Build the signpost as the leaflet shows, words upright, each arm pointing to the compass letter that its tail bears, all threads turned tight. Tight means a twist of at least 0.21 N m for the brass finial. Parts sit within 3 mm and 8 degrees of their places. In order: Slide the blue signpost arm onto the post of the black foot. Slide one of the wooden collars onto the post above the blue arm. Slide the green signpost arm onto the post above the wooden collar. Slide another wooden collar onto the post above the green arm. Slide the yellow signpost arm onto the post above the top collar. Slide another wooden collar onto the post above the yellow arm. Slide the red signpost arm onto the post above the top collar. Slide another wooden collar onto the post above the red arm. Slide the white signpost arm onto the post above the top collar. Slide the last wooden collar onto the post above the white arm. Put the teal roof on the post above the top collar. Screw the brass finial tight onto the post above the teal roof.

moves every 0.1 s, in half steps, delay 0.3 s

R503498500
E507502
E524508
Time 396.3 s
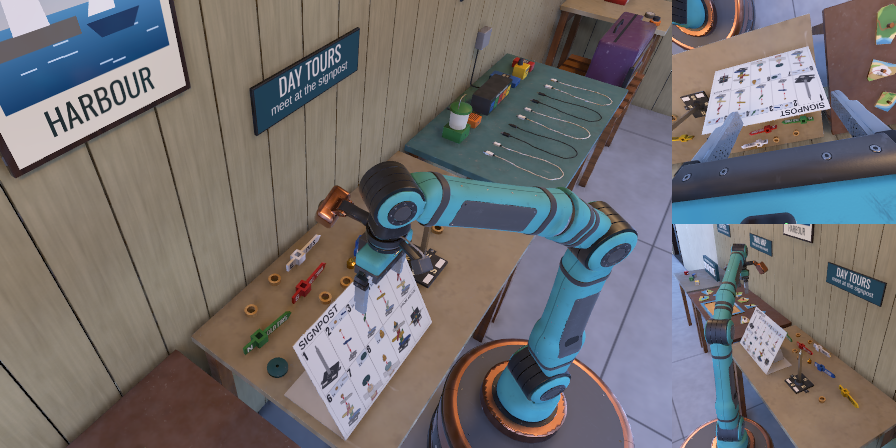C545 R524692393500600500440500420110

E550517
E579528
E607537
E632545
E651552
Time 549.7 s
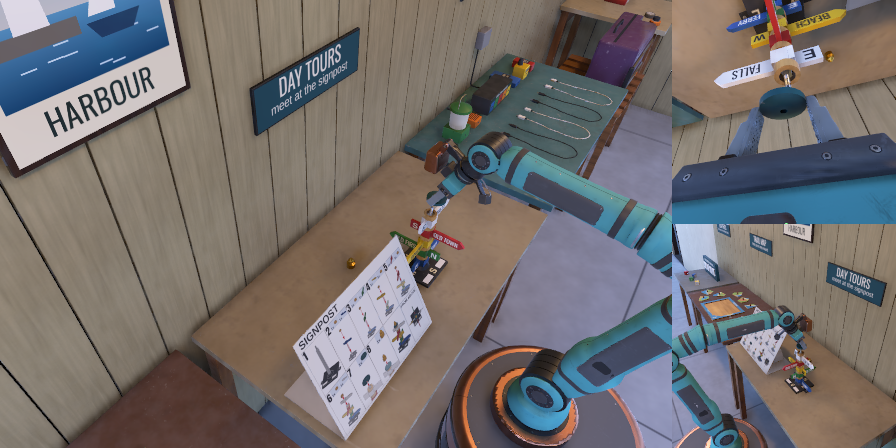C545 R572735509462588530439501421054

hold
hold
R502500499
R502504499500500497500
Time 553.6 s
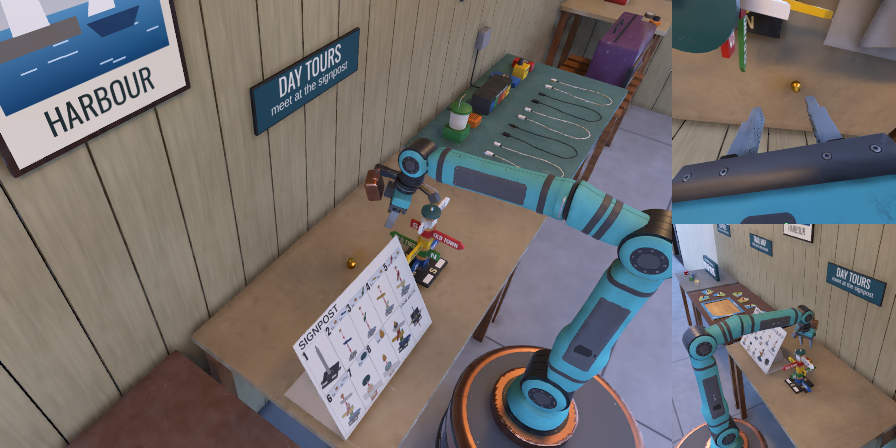C545 R540756507479598504483500401052

R426606497500470480500
R444598500501478486500
R464586499501484490500
R484566500
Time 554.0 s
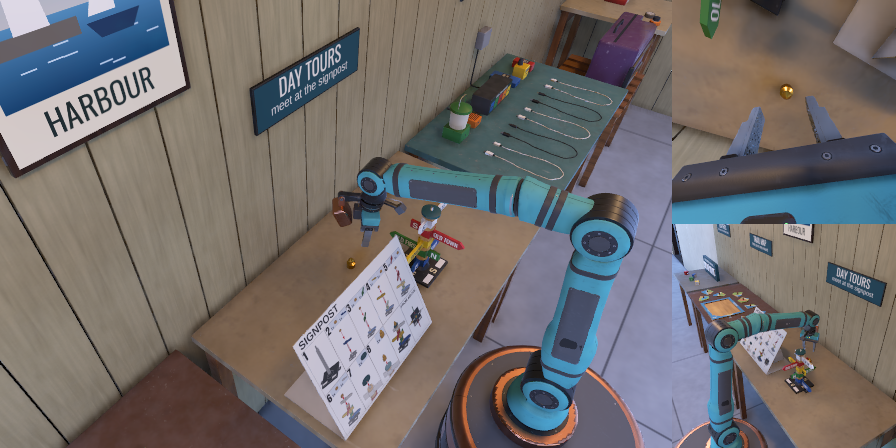C545 R523776507494600500507500400052

R494546499
R500524500
hold
hold
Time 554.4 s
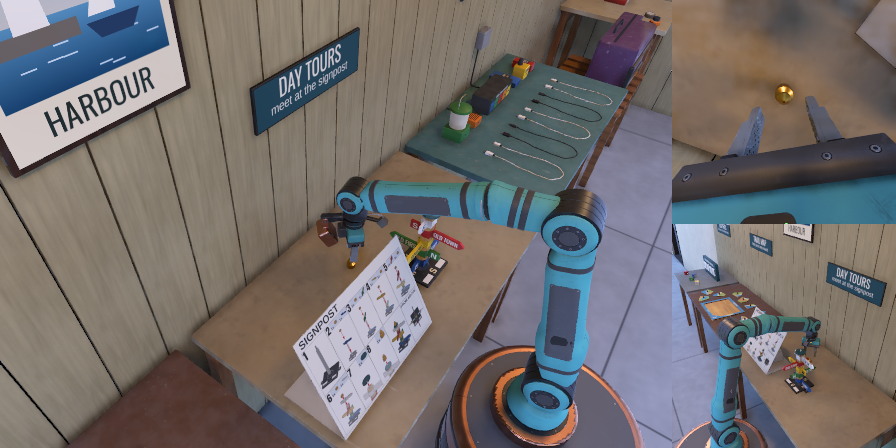C545 R516792507501600500516500401052

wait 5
R504498501
hold
R502496500
hold
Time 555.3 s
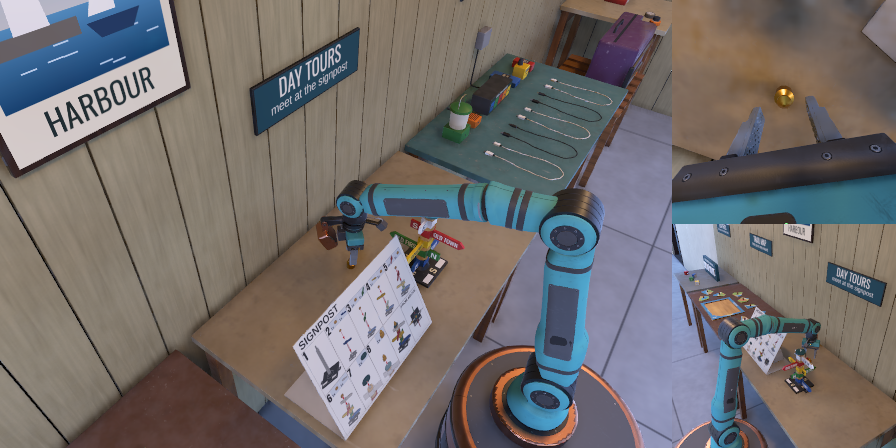C545 R516794507500600500516500401052

hold
R500512500
R500528500
R500540500
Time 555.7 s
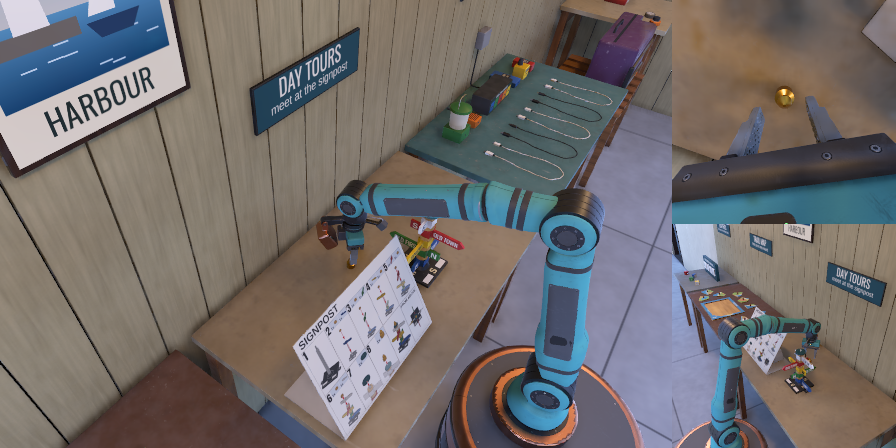C545 R516794507500600500516500401052

R500540500
R502534498
R502528498
R502516500
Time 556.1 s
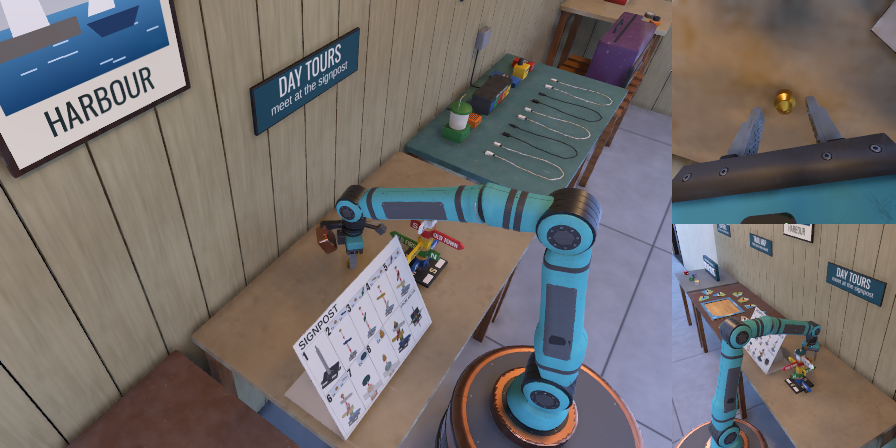C545 R516799507500600500516500401052

R502508500
hold
hold
R502498500500500500460
